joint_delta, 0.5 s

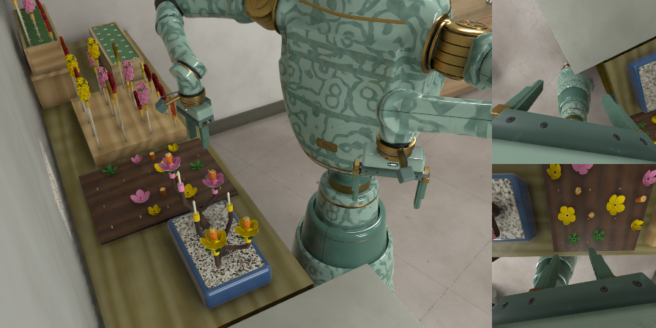R joints 45 83 -64 140 97 -94 99, 274 -326 174, -1 1 -100, -24 -97 -1, 53. L joints 107 60 -108 143 -122 97 -103, 293 222 261, 0 0 -100, 41 -91 0, 110. Torso joints 388. Base. Camera 1011 473 949, -59 -51 -63, -62 79 -6

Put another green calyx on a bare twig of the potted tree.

R371563412401285775389500 L500500500500500501500500 B500500500
